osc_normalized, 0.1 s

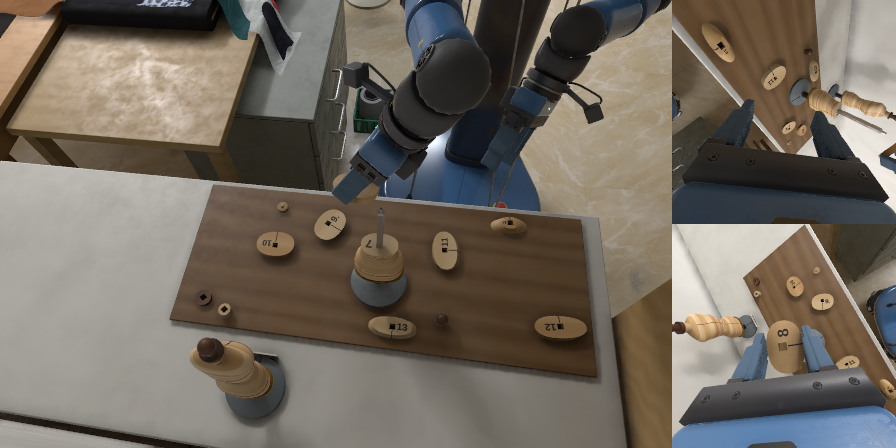R 670 -174 333, 13 -48 -87, -96 16 -23, 47. L 474 29 204, 59 -25 -77, 69 -34 64, 79. Base. Camera 1021 -45 891, -44 -20 -88, -31 95 -6

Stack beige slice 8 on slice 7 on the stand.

[0.014, 0.069, -0.015, -0.059, 0.094, 0.120, 0.18, 0.000, 0.000, 0.000, 0.000, 0.000, 0.000, -0.67, 0.000, 0.000, 0.000]
